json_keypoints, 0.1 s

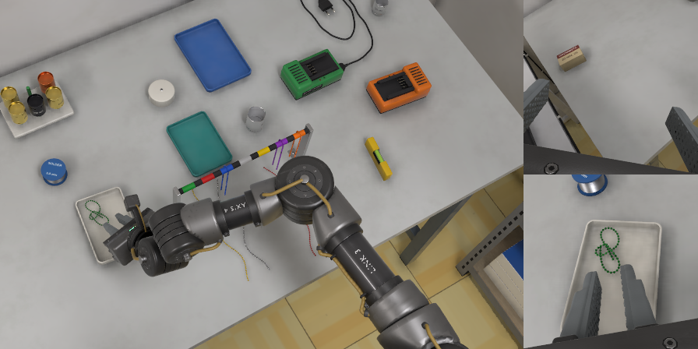R 607 109 65, 68 25 -68, 35 -94 0, 20. L 283 541 204, 80 -29 -52, -54 -72 -43, 110. Camera 27 201 1511, 36 -26 -90, -39 -91 10
{"right": {"points": [524.9, 78.9, 147.3, 599.9, 128.2, 65.1, 613.8, 90.7, 65.1]}, "left": {"points": [186.5, 575.7, 266.7, 247.7, 494.3, 175.9, 317.8, 588.5, 231.8]}}

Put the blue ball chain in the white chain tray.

{"right": {"points": [500.0, 52.6, 174.4, 575.5, 102.0, 92.9, 589.5, 64.6, 92.8]}, "left": {"points": [186.2, 575.7, 266.7, 247.5, 494.4, 175.9, 317.5, 588.6, 231.8]}}
